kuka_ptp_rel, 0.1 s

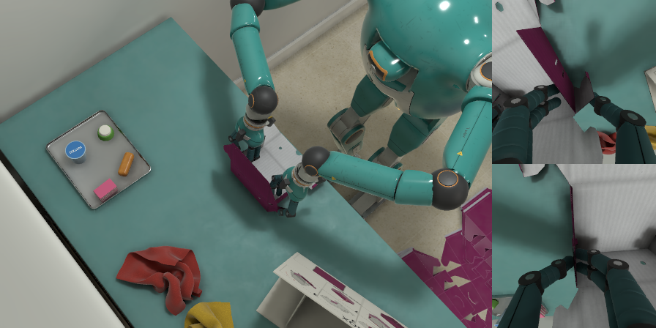R joints 89 44 -67 91 64 -80 -25, 585 -81 54, 31 3 -95, -4 100 2, 0, tips 0 -7 143, 12 8 145, -12 9 145. L joints 104 51 -89 93 80 -61 -44, 583 91 61, 29 -12 -95, 39 92 0, 38, tips 0 28 145, 12 -27 146, -12 -27 146. Torso joints 436. Base. Camera 1073 480 1624, -28 -31 -91, -79 61 4

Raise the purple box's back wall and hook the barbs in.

L: PTP_REL {A1 0.15, A2 -0.62, A3 -0.06, A4 0.17, A5 -0.98, A6 -1.06, A7 4.67}
L: GRIP(29.1)
L: SET_thumb({thumb_x 0.0, thumb_y -2.1, thumb_z 0.1})
L: SET_index({index_x 0.0, index_y 3.5, index_z 0.0})
L: SET_middle({middle_x 0.0, middle_y 3.5, middle_z 0.0})
